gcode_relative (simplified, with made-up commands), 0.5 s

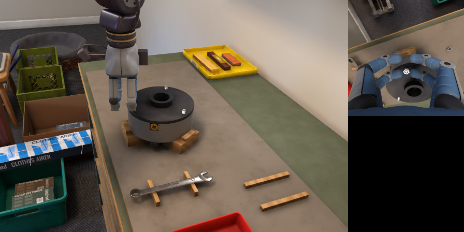R 735 214 106, 0 0 -100, 28 96 0, 14, tips 19 -15 130, 18 15 131, -18 15 130, -18 -15 130. Base. Camera 617 -377 483, 31 77 -56, 94 -35 4

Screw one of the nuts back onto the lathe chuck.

G91 G1 X6.3 Y-16.8 Z-0.2 A0.2 B-0.1 C59.8 S6.9
M100 (thumb) 0.0 4.9 0.0
M100 (index) 0.0 -5.4 0.5
M100 (middle) 0.0 -4.6 -0.1
M100 (ring) 0.0 5.5 0.0
